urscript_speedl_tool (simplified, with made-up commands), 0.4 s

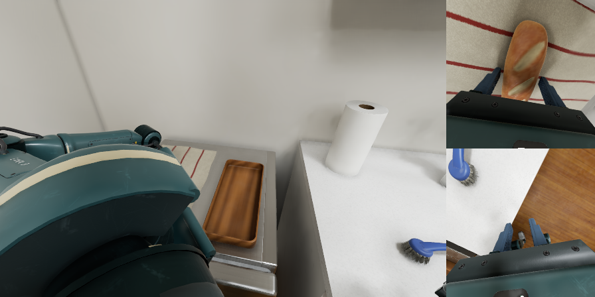R 366 401 95, 21 97 12, 47 0 -88, 35. L -211 500 527, 3 99 15, 23 -16 96, 80. Base. Head 58 34. Camera 1373, 0 56 83, 100 0 0

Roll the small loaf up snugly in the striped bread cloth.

right: speedl(in_tool([0.000, 0.000, 0.000, 0.00, 0.00, 0.00]), a=5)
right: rq_move(173)
left: speedl(in_tool([-0.013, -0.003, -0.104, 0.00, 0.00, 0.02]), a=5)
left: rq_move(77)
set_base([0.000, 0.000, 0.000])
set_head([0.00, 0.00])
